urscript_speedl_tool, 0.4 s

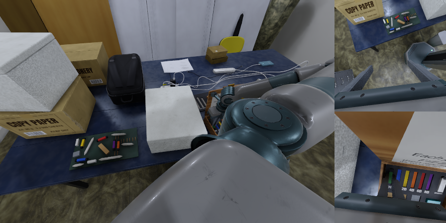R 294 673 424, 0 100 0, 96 0 27, 11. L -521 334 -137, 1 95 30, 100 0 -1, 128. Base. Head -45 52. Camera 1448, 0 78 62, 100 0 0

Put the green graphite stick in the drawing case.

speedl(in_tool([0.002, 0.000, -0.012, 0.00, 0.00, 0.00]), a=5) # right
rq_move(202) # right
speedl(in_tool([0.000, 0.000, 0.000, 0.00, 0.00, 0.00]), a=5) # left
rq_move(0) # left
set_base([0.000, 0.000, 0.000])
set_head([0.00, 0.00])
